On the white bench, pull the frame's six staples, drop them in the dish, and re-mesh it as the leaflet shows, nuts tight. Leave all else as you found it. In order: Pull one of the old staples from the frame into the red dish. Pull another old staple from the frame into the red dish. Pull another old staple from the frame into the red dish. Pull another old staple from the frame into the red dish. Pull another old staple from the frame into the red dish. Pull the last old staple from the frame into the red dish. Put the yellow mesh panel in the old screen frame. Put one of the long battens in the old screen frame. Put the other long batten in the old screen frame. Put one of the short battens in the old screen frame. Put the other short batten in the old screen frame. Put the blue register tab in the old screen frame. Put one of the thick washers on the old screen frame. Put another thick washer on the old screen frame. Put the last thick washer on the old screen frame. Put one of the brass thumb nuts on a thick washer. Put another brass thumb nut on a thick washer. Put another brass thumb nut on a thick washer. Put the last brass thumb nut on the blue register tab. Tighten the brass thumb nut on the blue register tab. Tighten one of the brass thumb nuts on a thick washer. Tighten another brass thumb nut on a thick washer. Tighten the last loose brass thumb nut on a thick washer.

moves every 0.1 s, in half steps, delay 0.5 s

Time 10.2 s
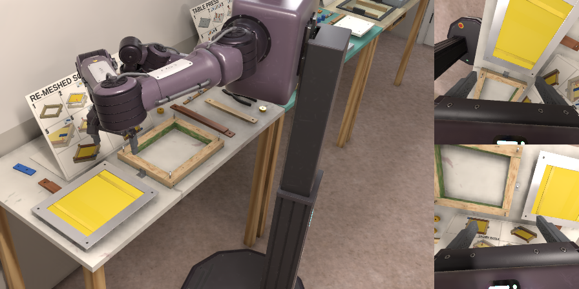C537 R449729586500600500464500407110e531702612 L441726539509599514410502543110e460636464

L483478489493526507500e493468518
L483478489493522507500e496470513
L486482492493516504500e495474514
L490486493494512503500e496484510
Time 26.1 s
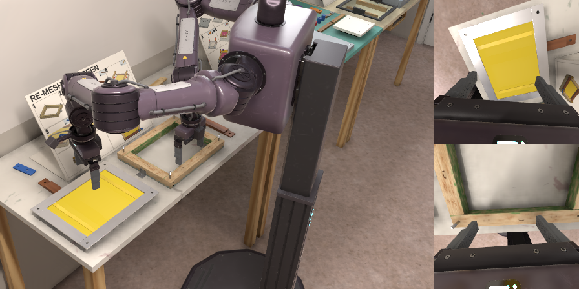C537 R494769585501600502555498584110e490659645 L423743526500600500445500584110e459644468

R520506534511500494500
R525508541513500493500
R526508545513498493500
R525508546511496489500
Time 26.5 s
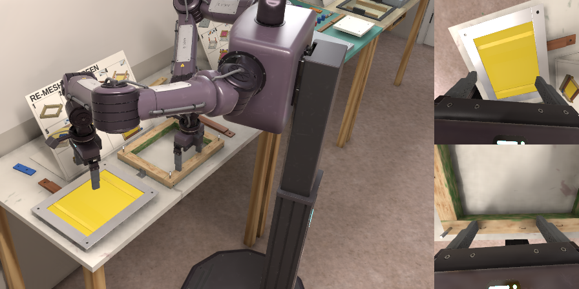C537 R494774586501600502553498585110e490660644 L423743526500600500445500584110e459644468

R525508546510494484500 L506494508
R522508546508492483500
R522508546507490479500
R522506546507490476500
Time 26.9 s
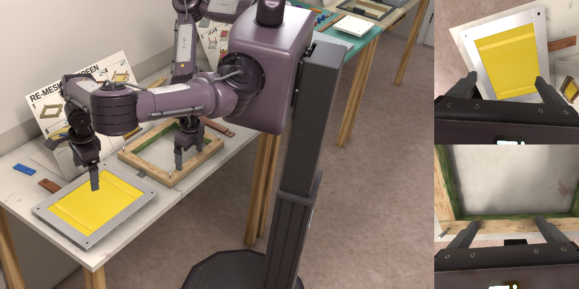C537 R494773586502600503553496584110e490660645 L423744524500600500445500584110e459644468

R522506546505490474500
R522506546505490474500
R520506542505490477500
R517508534507494484500
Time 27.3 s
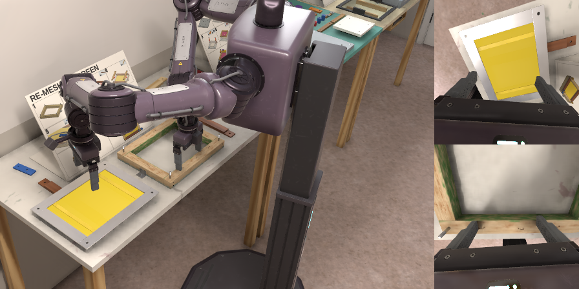C537 R494773586507600499550497587110e492660648 L423743525500600500445500584110e458644468

R514508522507496493500
R506506508506496500500
R499502496504498501500
R500492494504500504500
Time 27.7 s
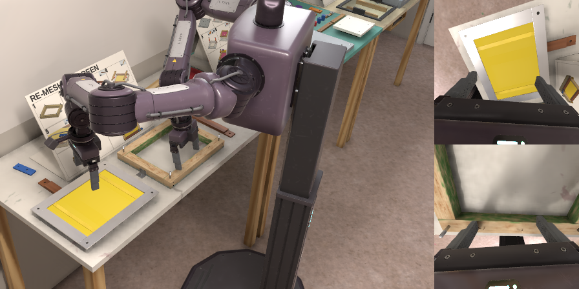C537 R493773587520598494545497589110e493660651 L423743525500600500445500584110e458644468

R499482493506500508460
R494474477509502514460e486480472
R491472461510506521460e480484455
R490482451510508524460e477492447
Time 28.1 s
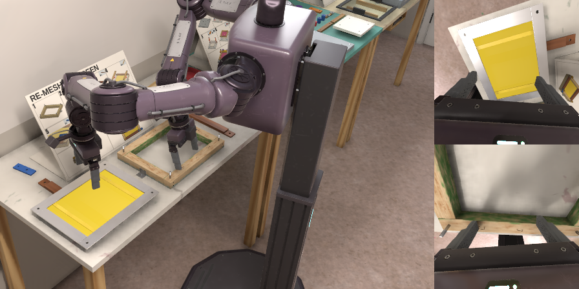C537 R493773587521598491543499590110e493661650 L424743526500600500445500584110e458644468

R490492453509506520460
R495498473504502510460
R500500492500500503466
R501500501499500501500
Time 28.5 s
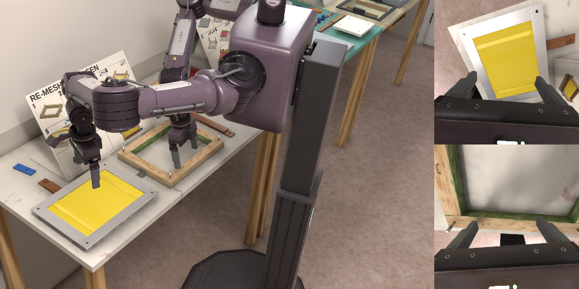C537 R491769583512599496545499589100e490657645 L423743526500600500445500584110e459644468

R503498503499500501488
hold
R503500500
R503512500
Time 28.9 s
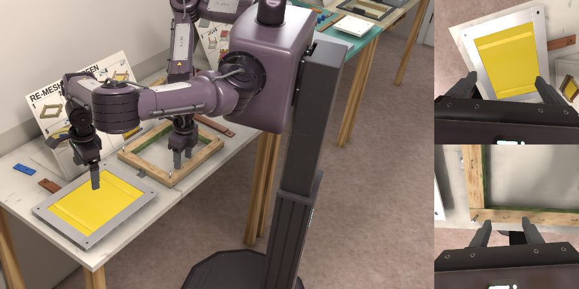C537 R489768574500600500548500588043e487658636 L423743525500600500445500584110e459644468

R501524501
R501528501
R503526503
R504514501
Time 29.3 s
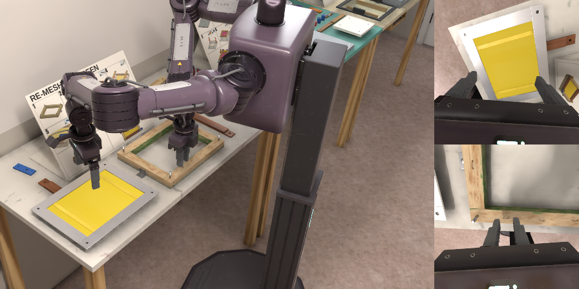C537 R489768575500600500548500588024e487658637 L423743526500600500445500584110e459644468

hold
R501500501500500500476
hold
hold
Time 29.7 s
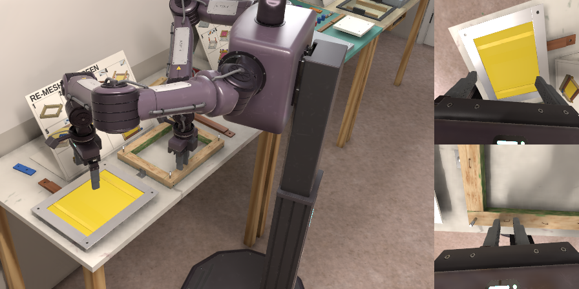C537 R489773575500600500548500588024e487662636 L423743526500600500445500584110e459644468

hold
hold
hold
hold
R503498500
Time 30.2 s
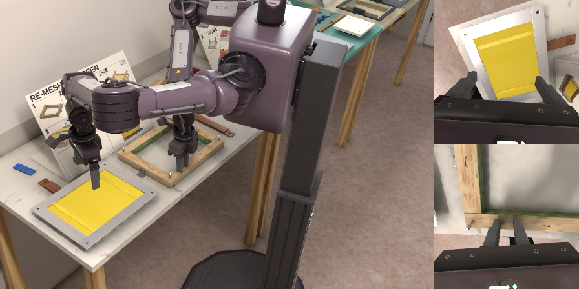C537 R489774575500600500548500588024e487662635 L423743526500600500445500584110e459644468

R503494500
R503488500
R503482500
R503476503
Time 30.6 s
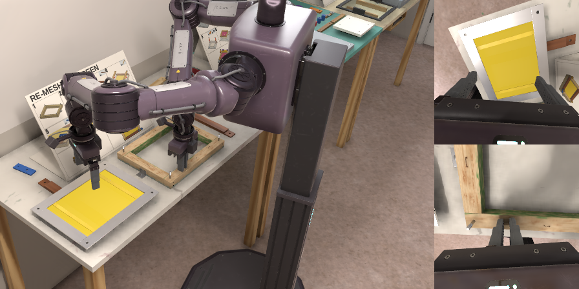C537 R489774575500600500548500588010e487662635 L423743526500600500445500584110e459644468

R503466506
R503460520
R505460538
R505476569
R505492598e536470577
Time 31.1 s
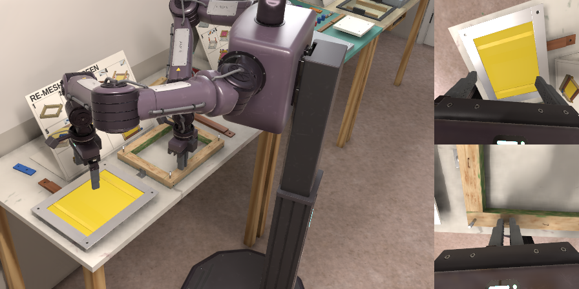C537 R489771575500600500548500588010e487660636 L423743526500600500445500584110e459644468

R506498609
R506500609
R507500607e573500594
R507498605e586518592
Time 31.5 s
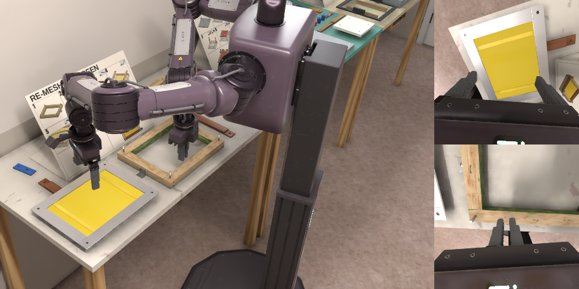C537 R489763581500600500548500588010e491653646 L423743526500600500445500584110e459644468

R507500607e599528588 Le496500507
R506498609e598522574
R507500610e597512558
R507502607e597514547
